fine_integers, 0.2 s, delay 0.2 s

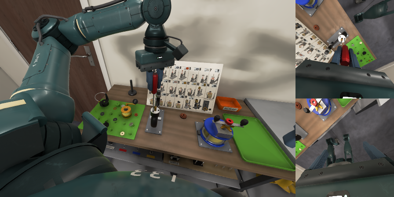R 317 -154 317, 0 0 -100, 0 -100 0, 110. L 359 219 280, 0 -1 -100, -88 47 0, 23. Base. Head 37 40. Camera 97 51 482, 61 46 -64, 60 -80 0
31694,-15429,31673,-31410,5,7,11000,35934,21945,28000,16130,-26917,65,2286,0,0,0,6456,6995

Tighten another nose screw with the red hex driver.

31713,-15399,31685,-31412,5,7,11000,35984,21907,27943,3421,-31176,14,36,8,-20,3,6432,6995
